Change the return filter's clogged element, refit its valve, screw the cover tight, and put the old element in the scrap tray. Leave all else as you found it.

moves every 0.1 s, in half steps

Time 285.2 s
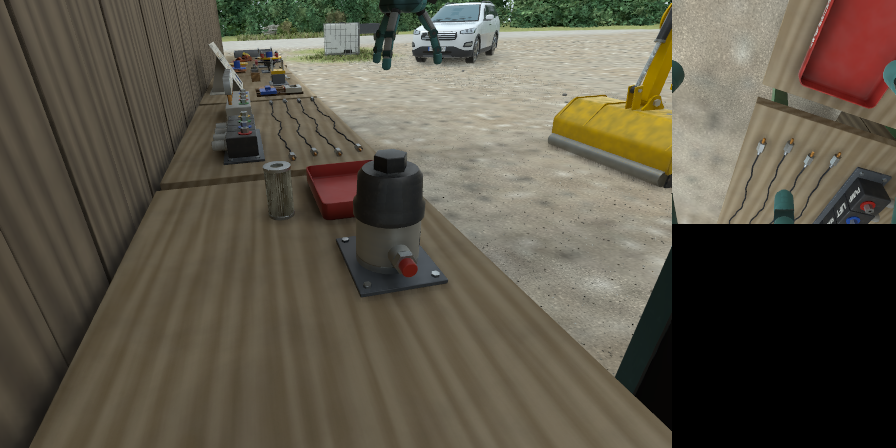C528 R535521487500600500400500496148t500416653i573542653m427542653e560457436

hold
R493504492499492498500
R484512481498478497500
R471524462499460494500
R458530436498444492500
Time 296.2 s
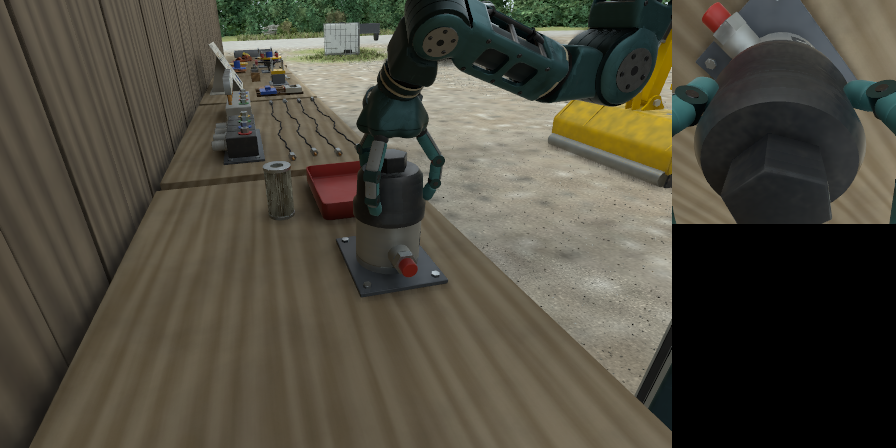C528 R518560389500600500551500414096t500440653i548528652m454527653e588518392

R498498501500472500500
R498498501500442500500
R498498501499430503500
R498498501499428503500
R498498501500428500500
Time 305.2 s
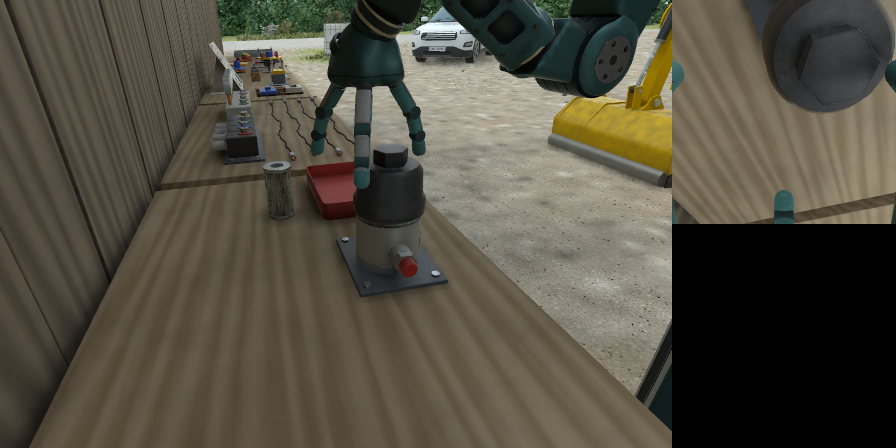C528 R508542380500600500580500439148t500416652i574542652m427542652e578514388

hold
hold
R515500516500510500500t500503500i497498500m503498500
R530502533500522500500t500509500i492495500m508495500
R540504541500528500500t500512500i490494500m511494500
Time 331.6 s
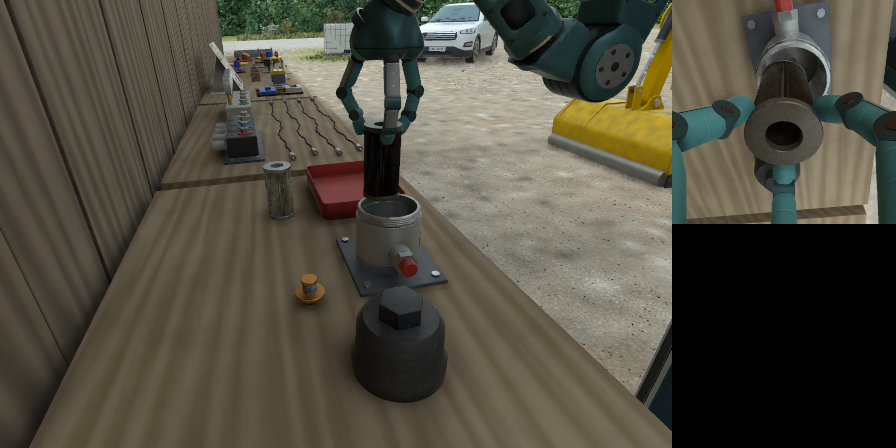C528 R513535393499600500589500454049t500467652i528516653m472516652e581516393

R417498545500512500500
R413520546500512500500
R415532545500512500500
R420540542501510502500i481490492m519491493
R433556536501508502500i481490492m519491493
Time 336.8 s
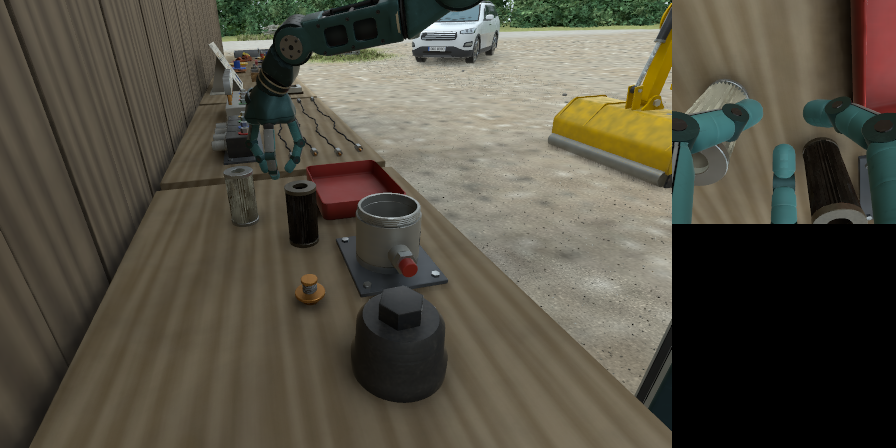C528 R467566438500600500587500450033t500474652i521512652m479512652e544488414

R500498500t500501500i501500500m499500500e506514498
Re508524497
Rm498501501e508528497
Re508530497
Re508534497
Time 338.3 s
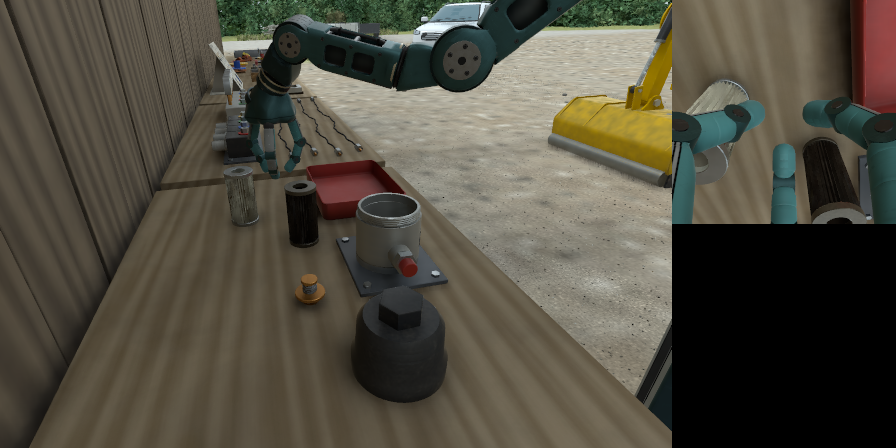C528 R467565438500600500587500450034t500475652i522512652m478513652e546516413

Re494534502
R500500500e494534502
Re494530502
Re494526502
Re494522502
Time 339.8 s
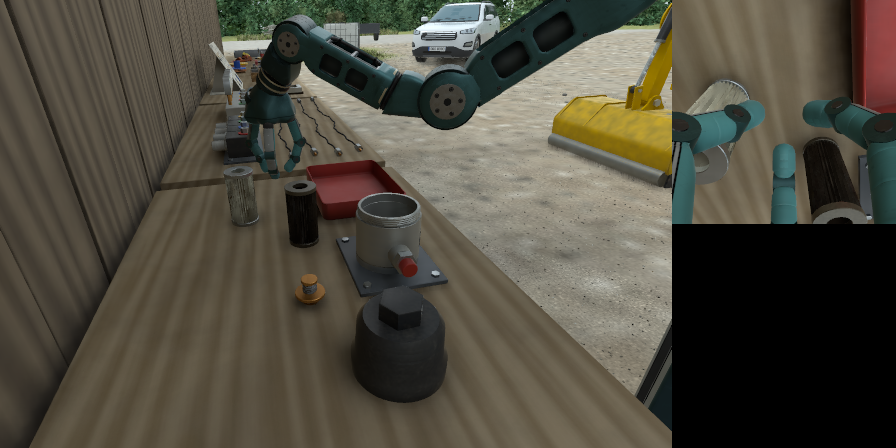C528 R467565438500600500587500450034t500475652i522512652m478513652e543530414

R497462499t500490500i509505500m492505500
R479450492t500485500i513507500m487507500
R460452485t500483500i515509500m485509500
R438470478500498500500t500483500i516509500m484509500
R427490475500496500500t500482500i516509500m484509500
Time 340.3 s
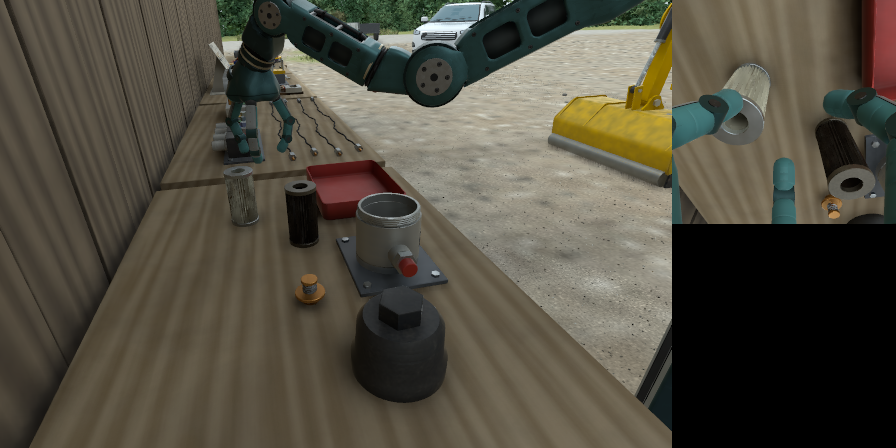C528 R459555435500600500587500451072t500455652i538522652m462522653e535519413

R439500479500496500500t500482500i517510500m483510500
R458500486501496502500t500487500
R480500494
hold
R500502500
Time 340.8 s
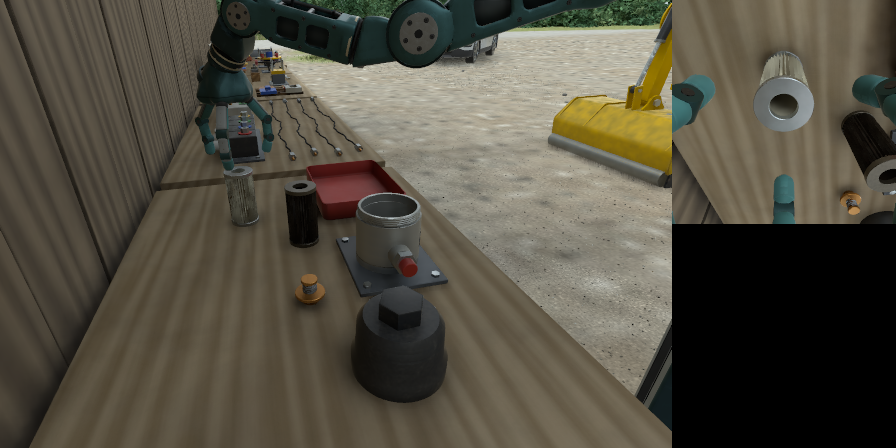C528 R449555432500600500588500453109t500437653i554531653m446531653e529506412

hold
R500504500t500506500i498499500m502499500
R500514500t500511500i493496500m507496500
R500528500t500513500i490494500m510494500
R500540500t500508500i490494500m510494500
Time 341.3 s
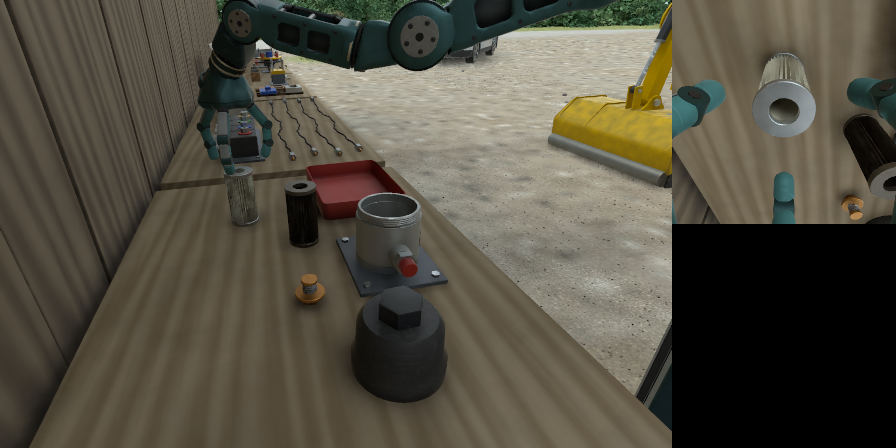C528 R449558432500600500588500453095t500446653i549528652m451528653e530507412

R502544499t500504500i490494500m510494500
R502538499t500502500i490494500m510494500
R500526500t500505500i490494500m510494500
R500512500t500510500i490494500m511494500
Rt500512500i490494500m511494500
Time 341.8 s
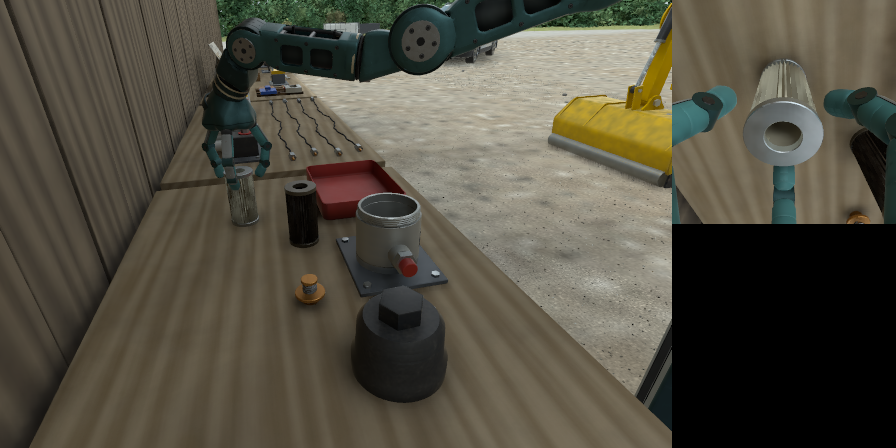C528 R449566431500600500588500453067t500455653i535520653m466520653e530508412

Rt500512500i489494500m511494500
Rt500512500i490494500m509495500
Rt500512500i500500499m500500499
Rt500504498i493496497m508496497
Rt500508496i486492494m515491493
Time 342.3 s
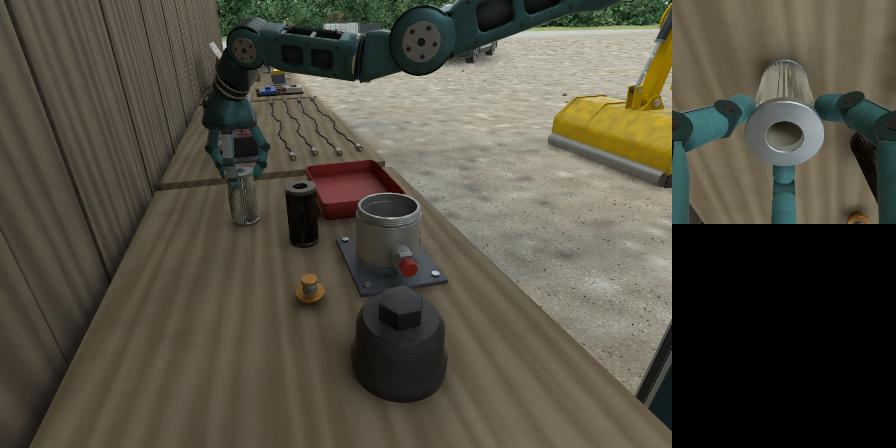C528 R449566431500600500588500453051t500467654i530517653m471517653e530509411

R501502502t500510495i479488492m520489492
Rt500511496i480489492m519490492
Ri481490492
Ri482490493m518490493
R501500502i482490493m518491493
Ri482490493m518491493
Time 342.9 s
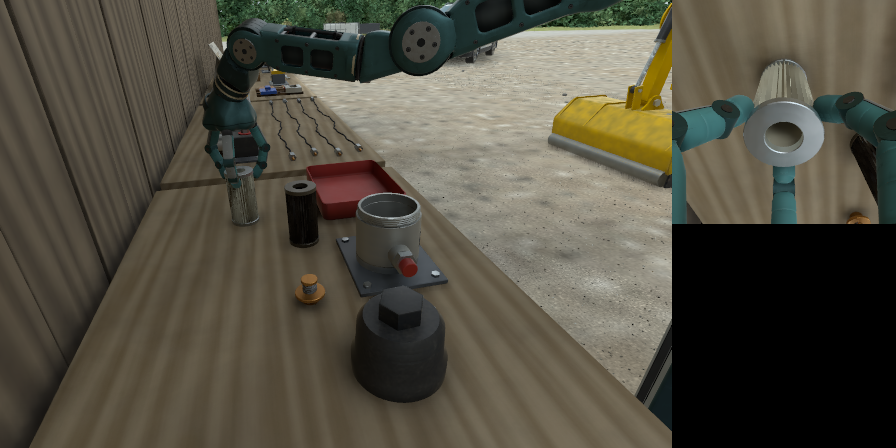C528 R449566432500600500588500453049t500467652i528516652m473516652e530509412

Ri482491493m519491493
Ri482491493m519491493
Ri481491493m519491493
R500496500i481491493m519491493
R500488500i481491493m519491493e500486500
R498474501i481491493m519491493e500472500
R500460500i481491493m519492493e500462500
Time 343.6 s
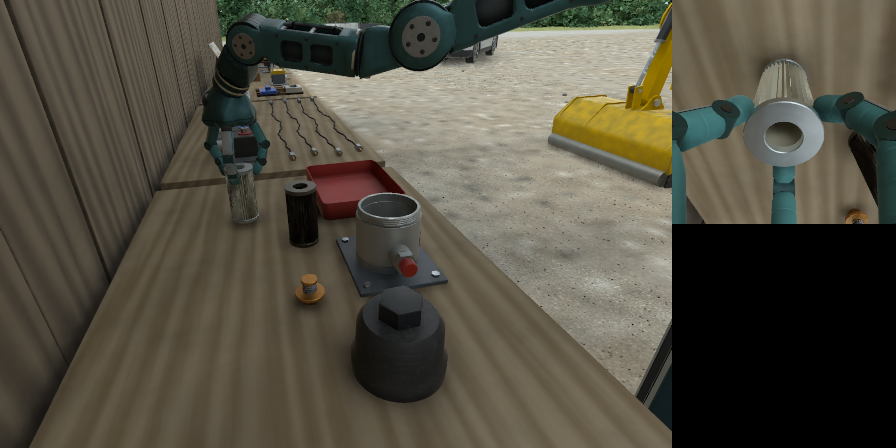C528 R449564432500600500588500453049t500467652i528516652m473516652e530506412

R502450499i481491493m519492493e500458500
R500442500i481491493m519492493e500456500
R500452500i481491493m519492493e500460500
R500458500i481491493m519492493e500462500
R500464500i481491493m519492493e500462500
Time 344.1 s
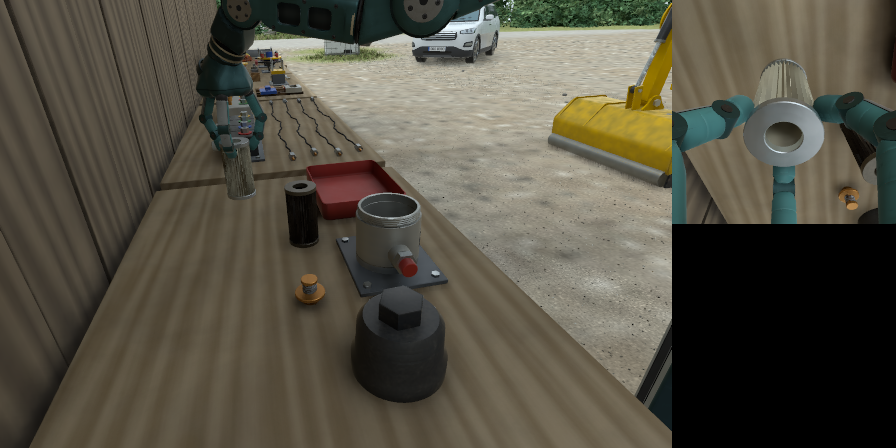C528 R449551432500600500588500453049t500467652i528516652m473516652e530495412

R500464500i481492493m519492493e500462500
R502462499i481492493m519492493e501462502
R502458499i481492493m519493493e501460502
R500456500i481492493m520493493e500458500
R500460500i481492493m520493493e500460500
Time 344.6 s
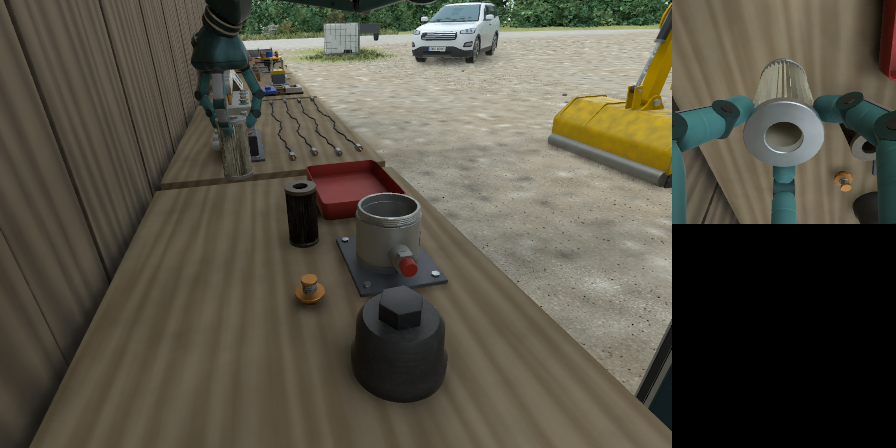C528 R449540432500600500588500453049t500467652i528516652m473516652e530484412

R501462502i481492493m520493493e501462502
R501462502i481492493m520493493e501460502
R500458500i480492493m520493493e500458500
R502460499i480492493m520493493e500460500
R502468499i480492493m520494493e500460500
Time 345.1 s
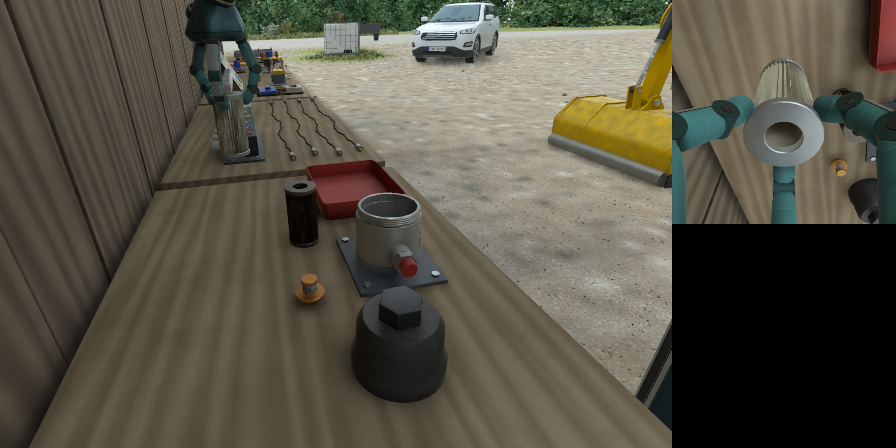C528 R449529432500600500588500453049t500467652i528516653m473516652e530473412

R500482500i480492493m520494493e500470500
R500492500i480492493m520494493
Ri480492493m520494493
Ri480492493m520494493
Ri480492493m520494493
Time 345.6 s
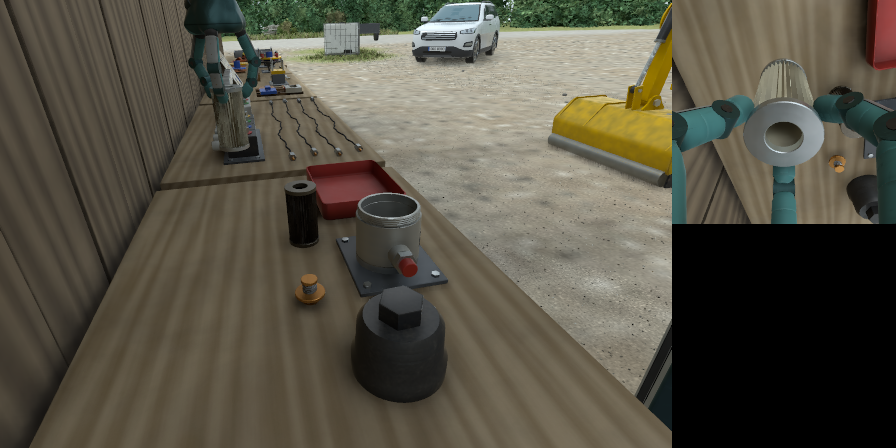C528 R449527432500600500588500453049t500467652i528516653m473516652e530470412

Ri480492493m520494493
R508498495i480492493m520494493
R527502483i480492493m520494493
R552506469i480493493m520494493
R572508457i480493493m520494493
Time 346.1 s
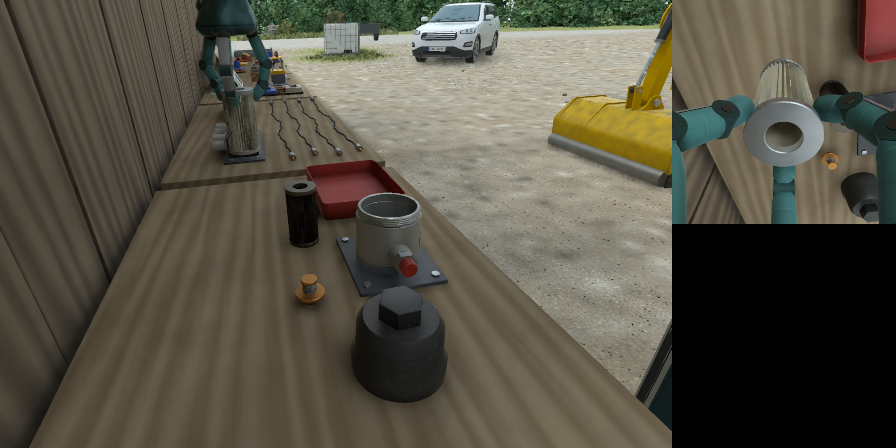C528 R457528427500600500588500453049t500467652i529516653m473516652e535481409

R584508449i480493493m520494493
R589508446t500510497i480493493m521494493
R590508448499498498500i480493493m521494493
R589510446i480493493m521494493
R589512446499498498500i480493493m521494493
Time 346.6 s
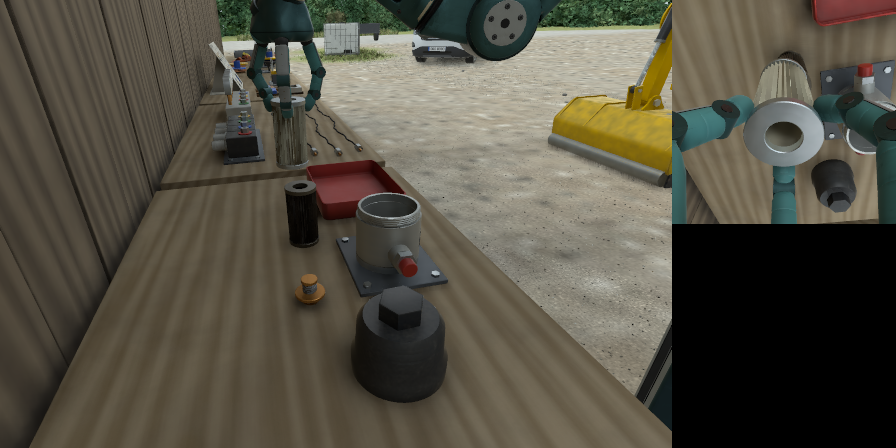C528 R481531413499600500589501454049t500466652i529516653m473516653e553503402

R589512446499496498500i480493493m521495493
R589510446499496498500i480493493m521495493
R589510446499494498500i479493492m521495492
R589510446501492497500i479493492m521495492
R587510447501492497500i480493492m521495492
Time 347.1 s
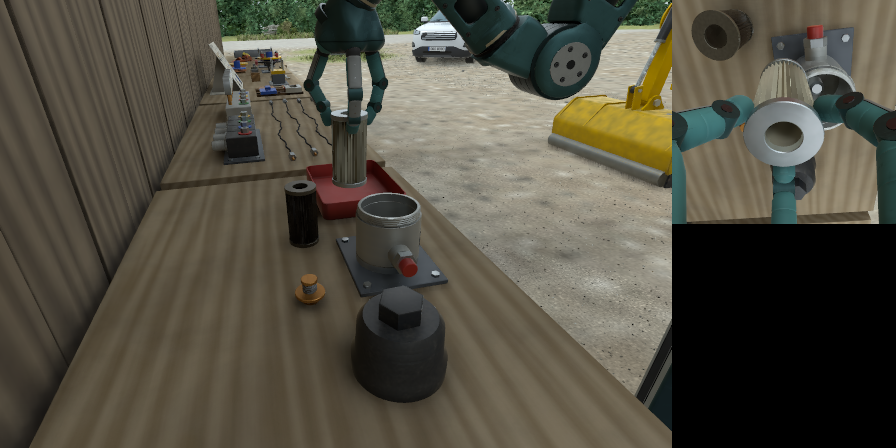C528 R505534398499600500591501459049t500466652i528516652m473516652e572516395

R581510448499492498500i480493492m520495493
R564510459499494498500i480493492m520495493
R542506473499496498500i480493493m520495493
R520502487t500509497i480493493m520495493
R503500498500498500500i480493493m521495493
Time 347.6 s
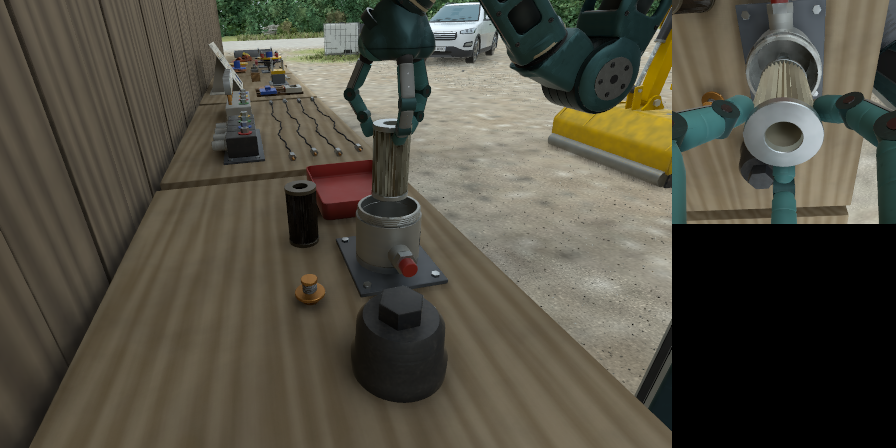C528 R518536390500600500593500463049t500466652i528516652m473516652e584520393

R498500501i480493493m521495493
Ri480493492m521495492
Ri480493492m521495492
Ri480493492m521495492
Ri480493493m520496493
R499500498i480493493m520496493
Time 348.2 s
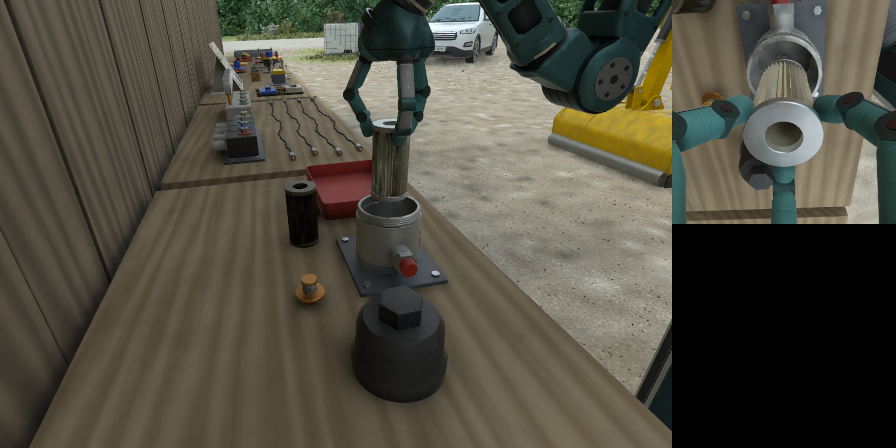C528 R518536390500600500593500464049t500466652i528516652m473516652e584520393

Ri480493493m521496493
Ri480493492m521496492
Ri480493492m521496492
Ri480493493m521496493
R503512501i480493492m520496493
R503534501i479493492m521496493
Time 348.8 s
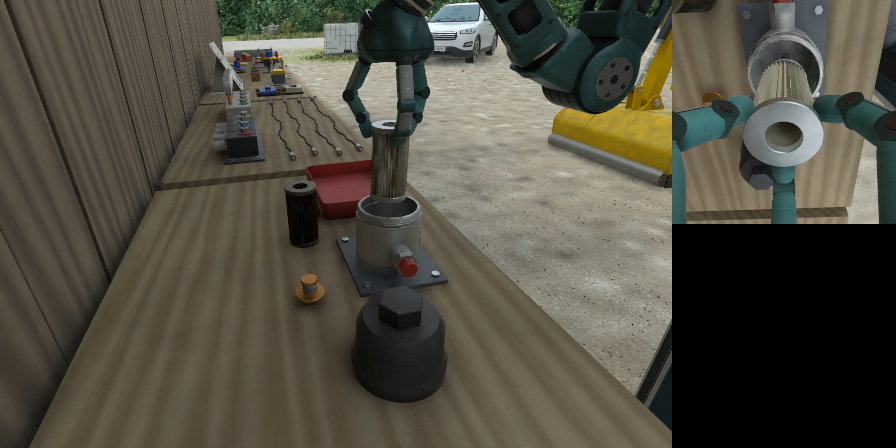C528 R518537390499600500593500464049t500466652i528516652m473516652e585520393

R501550502i479493492m521496493
R500558500i479494492m521496493
R500556500i479494492m521496493
R502550499i479494493m521496493
R500538500500500500500i479494493m521496493
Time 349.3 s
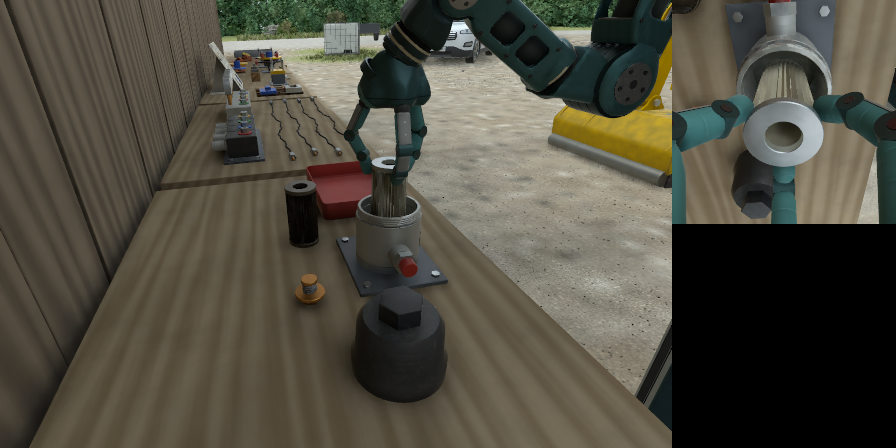C528 R518552390500600500593500464049t500466652i528516652m473516652e593522395

R500530500i479494493m521496493
R500524500t500509497i479494492m521496493
R500524500i479494492m521496493
R500522500i479494493m521496493
R500522500i479494493m521496493
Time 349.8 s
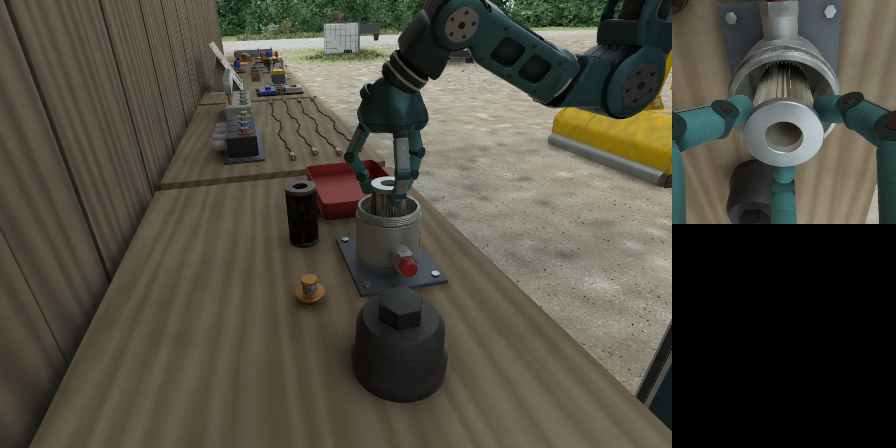C528 R518559390500600500593500464049t500466652i528516652m473516652e595523395

R501516502i479494493m521496493
Ri479494493m521496493
Ri479494493m521496493
Ri479494493m521496493
Rt500508498i482493494m517494494
Rt500503499i491498498m509498498
R502500499500498500500t500499500i500500501m500500501
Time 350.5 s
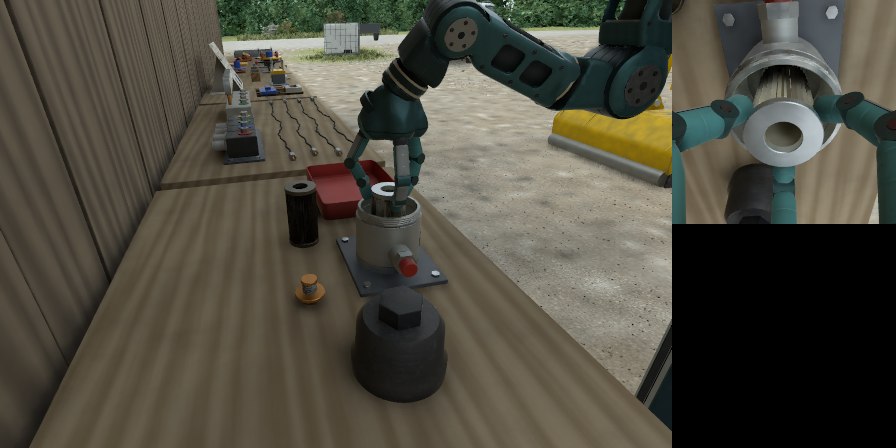C528 R518561390500600500593500464050t500466652i529517653m473516653e596523395

Rt500499500i501501500m499500500
R500502500500496500500t500498500i501501500m499501500
Rt500498500i502501499m498501499
R500498500500498500500t500496500i503502500m497502500
R500482500t500491500i508505499m490506499
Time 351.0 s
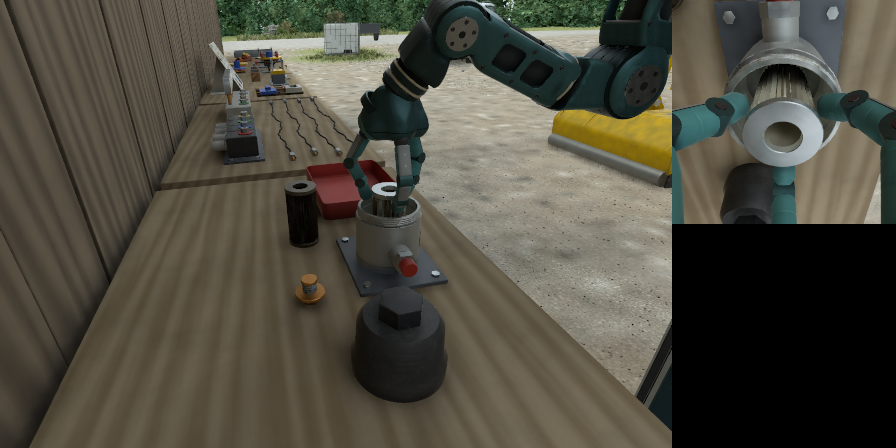C528 R518561390500600500594500466057t500461652i532518653m469518653e596523395

R497458499t500486500i512507500m486508500
R483444487t500487500i512507500m487508500
R465440470500496500500t500493500
R445460454500492500500
R430490442500492500500
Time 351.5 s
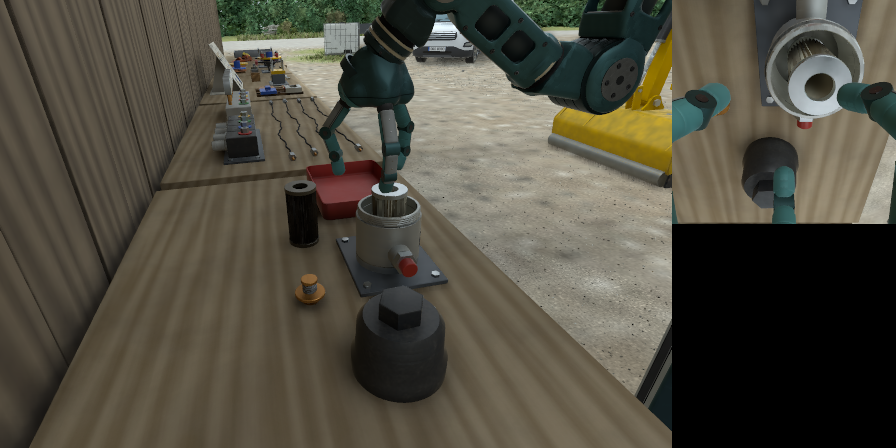C528 R509549383500600500595500470087t500448652i545526653m455526653e585520392

R424506437500492500500
R424512437500492500500
R429524441498492501500
R435542446
R451564460
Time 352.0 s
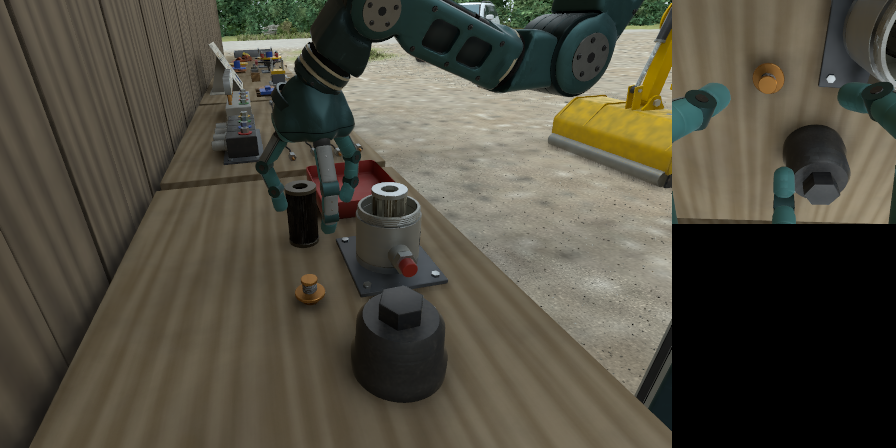C528 R490556367500600500597500475087t500448652i545526653m455526653e569513384

R471580476
R488578489
R496562498499502503500
R501536502
hold
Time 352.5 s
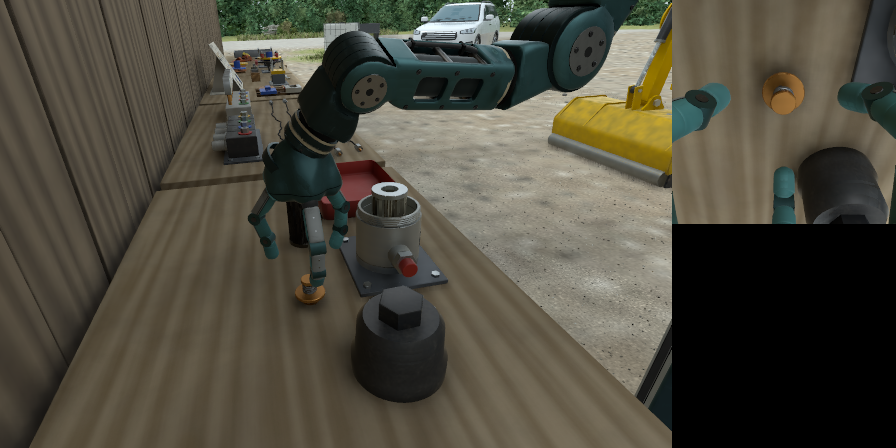C528 R487571364500600500597500474087t500448652i545526653m455526653e566511382

R501502502500500500500
R500500500
hold
Rt500501500i499499500m501499500
R500510500t500507500i494497500m506497500
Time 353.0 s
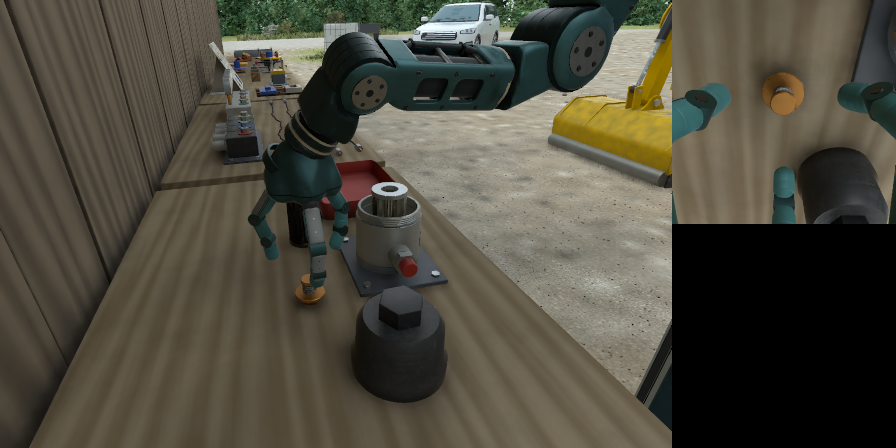C528 R487572364500600500597500474087t500449652i545526653m455526653e566511382

R501526502t500512500i490494500m510494500
R499538503t500512500i490494500m510494500
R498542501t500512500i490494500m511494500
R498538501t500512500i489494500m511494500
R500528500t500512500i489494500m511494500
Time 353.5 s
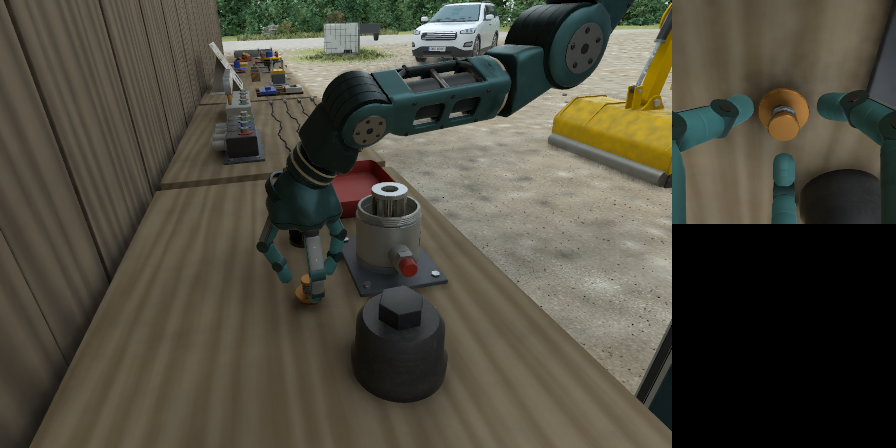C528 R487582365500600500597500474051t500468652i530517653m471517653e565510382

R500516500t500512500i489494500m511494500
Rt500512500i489494500m511494500
Rt500512500i489494500m511494500
Rt500512500i489494499m511493499
Rt500501500i497498499m503498499
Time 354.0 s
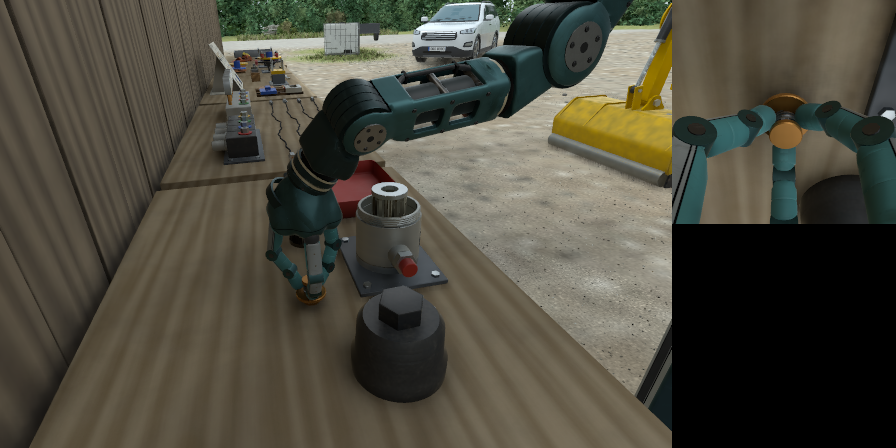C528 R487583365500600500597500474018t500484653i516509653m485509653e564510382

Rt500502498i495497497m505497497
Rt500507495i489493493m511494493
Rt500512494i485491491m515492491
Rt500508496i489494494m510494494
Rt500506497i491495495m508495496
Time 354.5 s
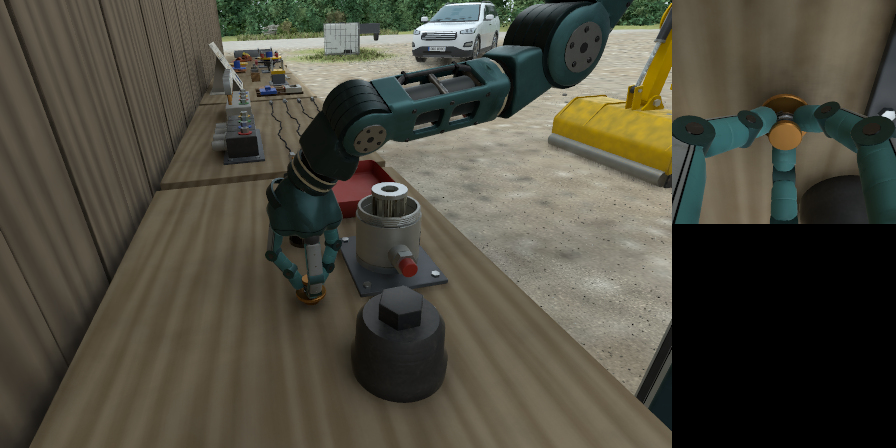C528 R487583365500600500597500474016t500485651i515509652m486508651e564510382

hold
R498498501
hold
hold
R500472500
R500444500
